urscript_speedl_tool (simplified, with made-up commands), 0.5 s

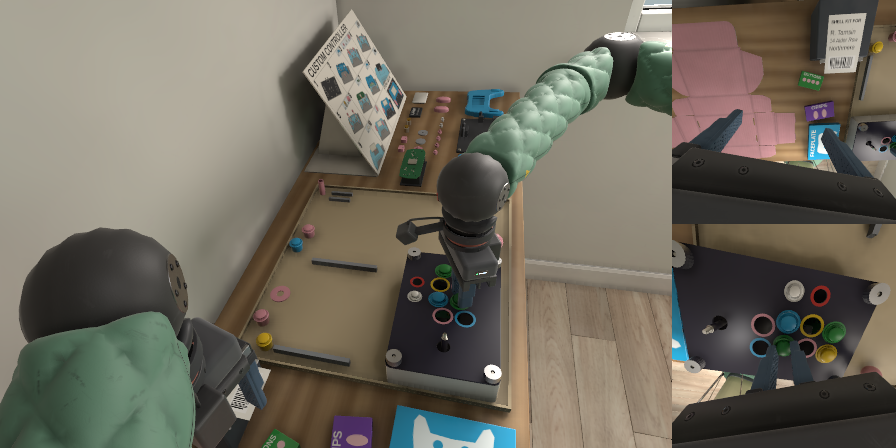R 134 571 474, 0 100 0, -14 0 99, 18. L -158 404 177, 0 100 0, 53 0 85, 110. Base. Camera 1447, -7 65 76, 99 11 0

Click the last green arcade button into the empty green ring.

right: speedl(in_tool([-0.001, 0.000, 0.035, 0.00, 0.00, 0.00]), a=5)
right: rq_move(255)
left: speedl(in_tool([-0.001, 0.000, -0.001, 0.00, 0.00, 0.00]), a=5)
left: rq_move(0)
set_base([0.000, 0.000, 0.000])
